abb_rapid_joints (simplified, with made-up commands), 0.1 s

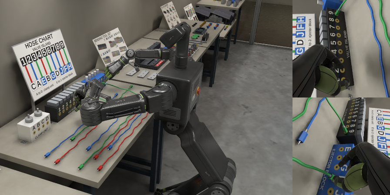R joints 78 66 -82 87 111 -42 -83, 585 -329 936, 57 -9 -82, 18 98 2, 13, tips 15 27 124, 15 67 126, 7 43 74, -10 41 65, -22 39 59. L joints 82 45 -87 113 44 -57 7, 544 122 942, 50 28 -82, -49 87 0, 14, tips 15 -26 124, 15 -67 125, 7 -44 74, -10 -40 66, -21 -39 59. Torso joints 391. Base. Camera -368 1544 1804, 31 -85 -43, -93 -36 5
T_ROB_R: MoveAbsJ [77.7,66.0,-81.6,86.8,111.1,-41.7,-83.5], v10, fine, tool0;
T_ROB_R: g_MoveTo 12.6;
T_ROB_R: Set_thumb [15.1,27.4,124.3];
T_ROB_R: Set_index [15.0,66.6,125.9];
T_ROB_R: Set_middle [6.5,43.3,73.8];
T_ROB_R: Set_ring [-10.0,41.0,64.6];
T_ROB_R: Set_little [-21.8,39.0,58.6];
T_ROB_L: MoveAbsJ [81.6,44.9,-86.9,113.1,44.2,-57.3,7.4], v10, fine, tool0;
T_ROB_L: g_MoveTo 14.3;
T_ROB_L: Set_thumb [15.1,-26.2,123.9];
T_ROB_L: Set_index [15.5,-67.2,125.3];
T_ROB_L: Set_middle [6.6,-43.9,74.2];
T_ROB_L: Set_ring [-9.9,-40.3,66.2];
T_ROB_L: Set_little [-21.2,-39.5,59.4];
Set_torso [391.3];
Set_base [0.0,0.0,0.0];

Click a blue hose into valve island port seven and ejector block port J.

T_ROB_R: MoveAbsJ [80.9,68.5,-86.8,96.2,92.4,-34.5,-58.2], v400, fine, tool0;
T_ROB_R: g_MoveTo 12.8;
T_ROB_R: Set_thumb [15.2,27.4,124.6];
T_ROB_R: Set_index [14.8,66.3,125.9];
T_ROB_R: Set_middle [6.5,43.4,74.0];
T_ROB_R: Set_ring [-10.1,41.1,65.4];
T_ROB_R: Set_little [-21.5,39.1,58.7];
T_ROB_L: MoveAbsJ [80.1,50.0,-86.3,116.6,38.9,-62.2,14.2], v300, fine, tool0;
T_ROB_L: g_MoveTo 14.0;
T_ROB_L: Set_thumb [15.2,-26.0,123.9];
T_ROB_L: Set_index [15.3,-66.6,125.3];
T_ROB_L: Set_middle [6.5,-43.5,73.5];
T_ROB_L: Set_ring [-10.0,-40.2,66.4];
T_ROB_L: Set_little [-20.9,-39.5,59.5];
